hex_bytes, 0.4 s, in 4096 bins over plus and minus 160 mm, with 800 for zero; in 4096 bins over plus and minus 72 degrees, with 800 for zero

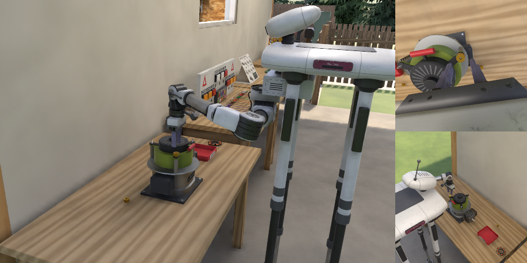R -73 568 1459, -1 100 0, -30 -1 -95, 40. Base. Camera 850, 1 33 94, 100 -3 0

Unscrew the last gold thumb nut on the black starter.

80F7F08AC8027F5817A29800800800
